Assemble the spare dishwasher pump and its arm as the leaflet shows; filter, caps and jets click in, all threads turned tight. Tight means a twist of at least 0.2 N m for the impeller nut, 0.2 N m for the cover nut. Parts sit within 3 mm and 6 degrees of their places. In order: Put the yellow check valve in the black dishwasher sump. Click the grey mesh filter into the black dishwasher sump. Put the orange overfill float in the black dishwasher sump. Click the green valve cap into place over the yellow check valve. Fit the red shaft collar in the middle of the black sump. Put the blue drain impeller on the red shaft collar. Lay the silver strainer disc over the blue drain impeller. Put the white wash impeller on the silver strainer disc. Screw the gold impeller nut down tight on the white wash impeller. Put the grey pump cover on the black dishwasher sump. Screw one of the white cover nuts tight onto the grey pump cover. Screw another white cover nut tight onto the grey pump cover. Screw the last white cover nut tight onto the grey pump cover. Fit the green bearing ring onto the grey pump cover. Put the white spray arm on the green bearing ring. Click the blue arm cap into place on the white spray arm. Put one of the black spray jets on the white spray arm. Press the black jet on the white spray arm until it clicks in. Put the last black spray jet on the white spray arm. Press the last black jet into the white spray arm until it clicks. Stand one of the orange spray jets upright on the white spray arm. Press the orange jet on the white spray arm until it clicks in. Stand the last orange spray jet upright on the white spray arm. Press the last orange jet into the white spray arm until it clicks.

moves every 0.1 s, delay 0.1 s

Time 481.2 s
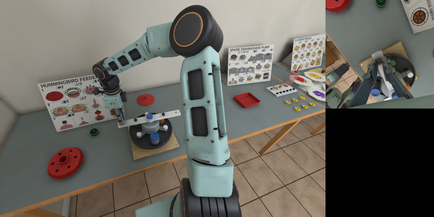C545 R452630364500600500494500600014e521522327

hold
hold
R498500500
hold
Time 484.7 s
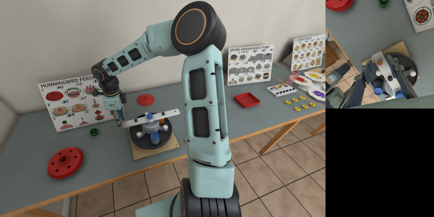C545 R452630361500600500494500600045e522520325

hold
R500493500
R500487500501500500500
R500486498505500500500
R501489496509500501500
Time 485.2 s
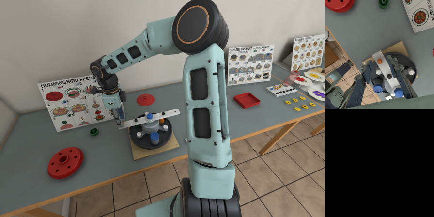C545 R452626361500600502494498600045e522519323

R501494494514500501500
R501499492517500501500
R500501491518500501500
R501502492518500501500
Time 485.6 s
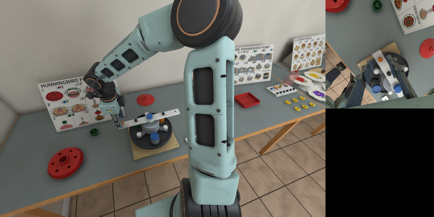C545 R453624358499597523494477597045e521510312

R502503493518500501500
R501503493518500501500
R501504492518501501500
R501505492518501502500
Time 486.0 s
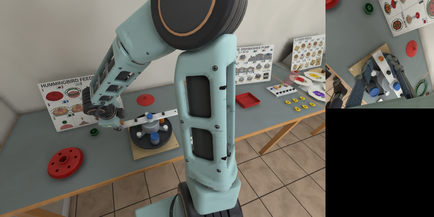C545 R453625355498587549495451587045e514504298

R501505494518500502500
R501505495519500501500
R500505495519500501500
R499505495519500502500
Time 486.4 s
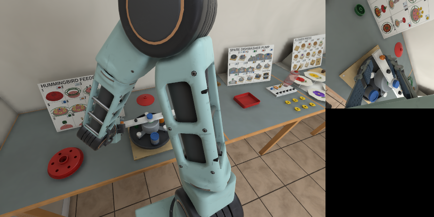C545 R453628352496570571496429570045e505505296

R500506495519500502500
R500507496519500502500
R500507497518500501500
R500508497518500501500
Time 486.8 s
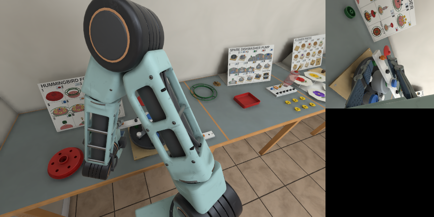C545 R453630350494548588498412548045e489514304

R500508497519501501500
R501508498519501501500
R501508498519500501500e453550496
R501507499518500501500e456547486
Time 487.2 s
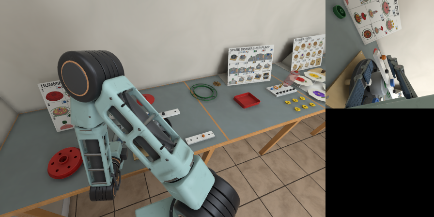C545 R453634348494523597499403523045e469533309

R500506498516500501500e461541479
R500505498513500501500e470533479
R500503499508500501500e484519488
hold
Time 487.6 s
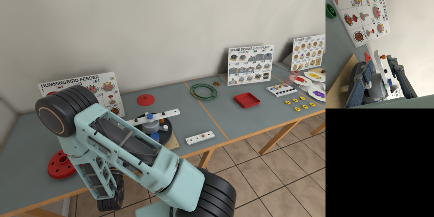C545 R453637348494501600500400501045e452551302

hold
hold
R500499507e499494493
R499498513e498491488
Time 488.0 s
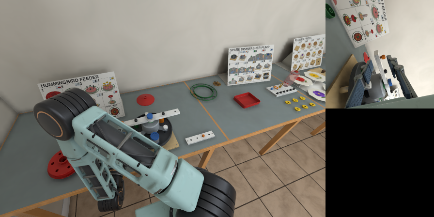C545 R453636348494500600500400500045e451553301

R498498516e498491487
R498499516e498493488
R499500515
R499500513
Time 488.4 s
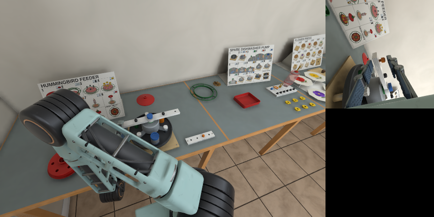C545 R452636355494499600500400499045e450550296

R500501509
R500500504499500500460
R500500501500500500460
R500500501500500500460
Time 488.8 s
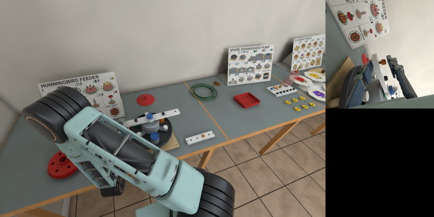C545 R452636358494500600501400500041e451549297

R500500500500500500463
hold
hold
R500500501
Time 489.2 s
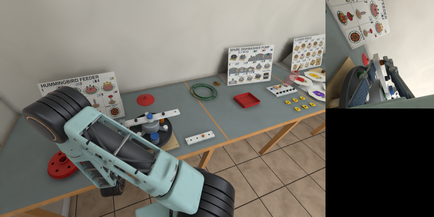C545 R452636358494500600501400500024e451549297

R500500500
R500500499
R500500499500500499508
hold
hold
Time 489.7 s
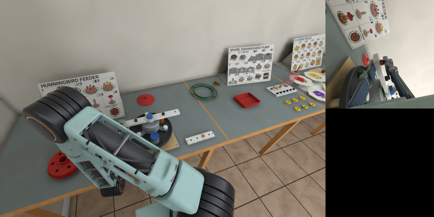C545 R452636358494500600501400500024e451549297

hold
hold
R500500500500500500521
hold
hold
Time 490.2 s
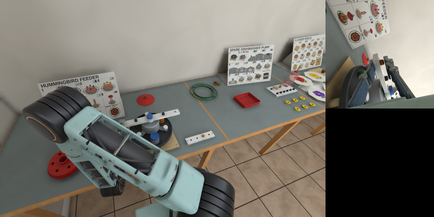C545 R452636358494500600500400500031e451549297

hold
R501500495
R501499487
R501498480499500500500
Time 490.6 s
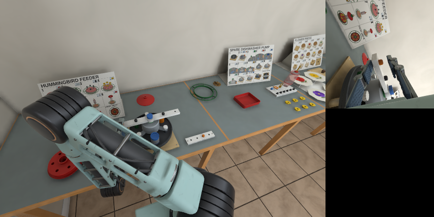C545 R453636357494500600500400500046e450549297

R502497477496500499500
R502495481490500499500
R501492490483501499500
R501490497479501498500
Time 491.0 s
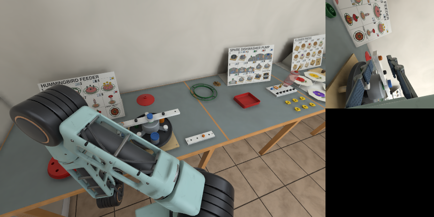C545 R453635349494508599499400508046e452543293

R500489499478500498500
R500489499478500498500
R500488500478500498500
R501487502478500498500
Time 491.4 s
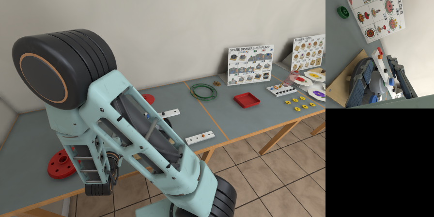C545 R453630348495539592497408539046e475518292

R500487502478500498500
R499487503477500498500
R499486504477500498500
R500487507479499499500
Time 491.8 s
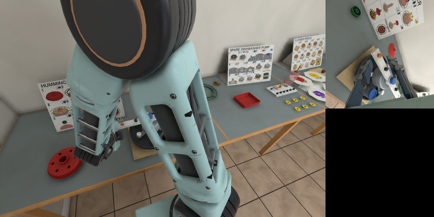C545 R454624349497567574495426567046e499502284

R500487512480497499500
R504490519482493498500
R511495530487487498500
R519499539491483499500e517502520
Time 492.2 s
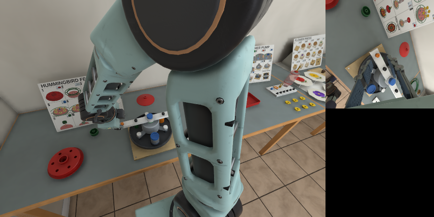C545 R454619354495586551490448585046e510499281

R525501539493481499500
R528501536494479498497
R531501531495478498500
R534502526495479497496
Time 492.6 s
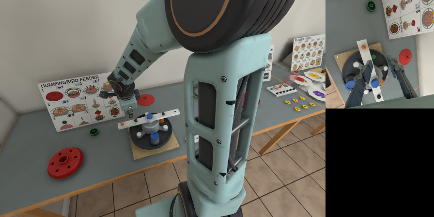C545 R465618370485591538466459585045e519501291

R538501522495479497500
R540501517495478497500e544513522
R543501511496478496500e552516520
R546501507497479496497e555518516
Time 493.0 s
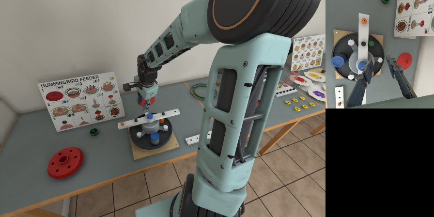C545 R481619379479595525439468572042e535505300

R548501502497479496500e555520511
R551501498496479495500e556524507
R553501494497479494500e554525501
R553501491498480494500
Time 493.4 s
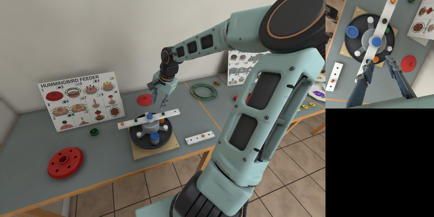C545 R502619380480597513417476550039e559513305

R554502489498480494500
R554502488498479494496
R553503488498479494500e529514487
R553505488499480493497e530517487
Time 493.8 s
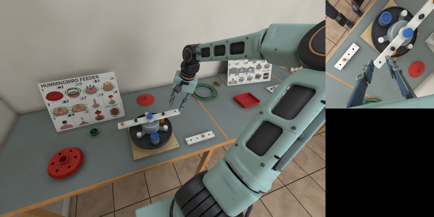C545 R525620375485599505404484522036e575520300

R552511489499481493500e525515487
R550518489500481494500e519513488
R546527490500482494500
R541534491500484495500
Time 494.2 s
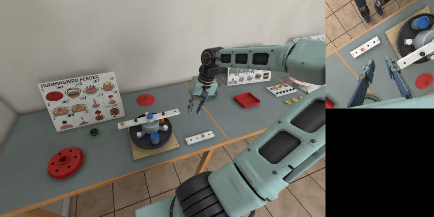C545 R548624370493600501401493493033e587527293

R532542493500488496500
R523547495501492497497
R514550497501494497500
R507545498501496498500
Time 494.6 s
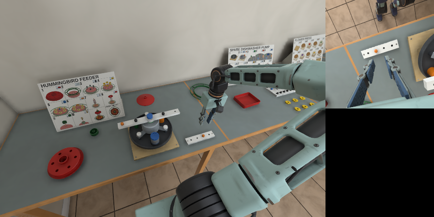C545 R563642366499600500404499474032e594535293

R504535499
R502522499
R500510499
hold
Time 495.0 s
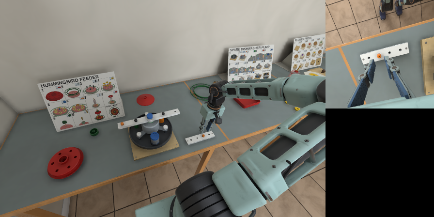C545 R565657366500600500405500470030e597542297

hold
R500501500
R501507500
R502513499
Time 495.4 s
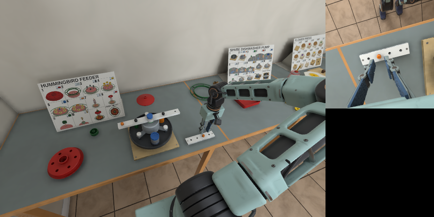C545 R565658366500600501405501470030e597542298

R502517499499501501500
R501518499
R501516499500500500500
R500512500
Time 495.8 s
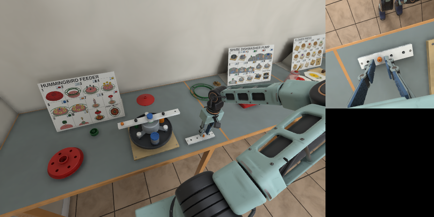C545 R565665365499600500404499471030e598546300

R500507500
R500503500500500500470
hold
R500500500
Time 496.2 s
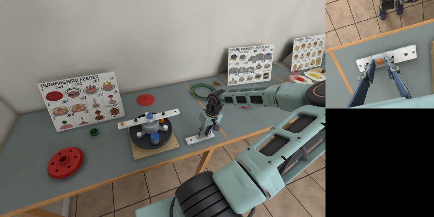C545 R566668365500600500404500471029e598548301

hold
hold
hold
R500498500
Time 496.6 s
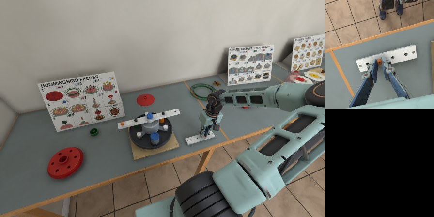C545 R566668365500600500404500471015e598548301

R500490500
R499480500500501500500
R495467502500505500500
R489458505500510500500
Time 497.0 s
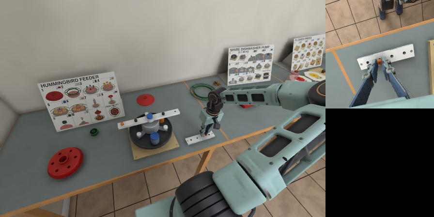C545 R565664365500600500404500471014e597545300

R481455508499517500500
R474456510499523500500
R469461512499528500500
R465464514499531500500
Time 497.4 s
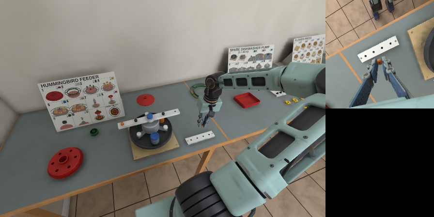C545 R558645369500600500400500495014e590534298

R463468515499532500500
R464472515500532500500
R464476515500532500500
R464478515500533500500
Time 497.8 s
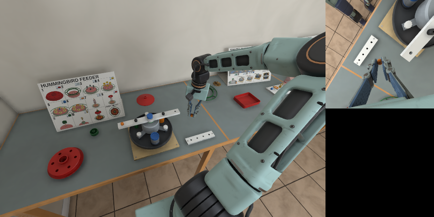C545 R542630375500600500409500542014e577524304

R465483514500532500500
R468489513500529500500
R477498510501521500500
R487507505501511500500
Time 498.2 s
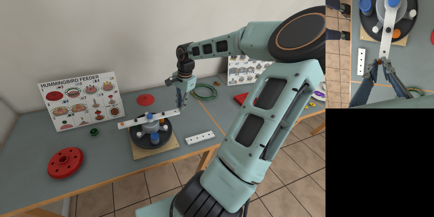C545 R527623382500600499439501579014e565520310

R495507502501505501500
hold
hold
hold
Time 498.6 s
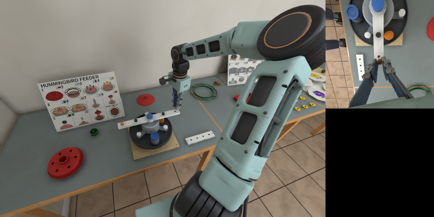C545 R523625383500600501448499585014e563520312

R499504499
R499509497
R499510498
R499509499
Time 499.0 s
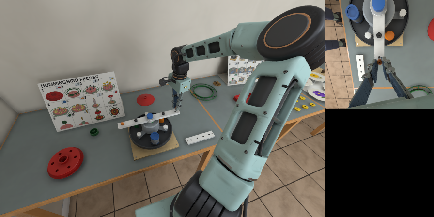C545 R523627383500600500447500585014e563521313

R500508499
R500507500
R499504500
R498502499
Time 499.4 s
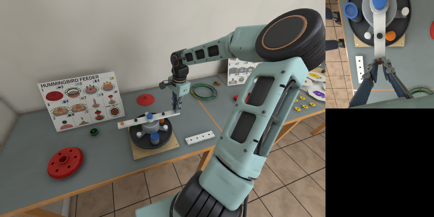C545 R523630382500600501447499585014e563522314

R497500499
R497500499
R498500499499500500500
hold
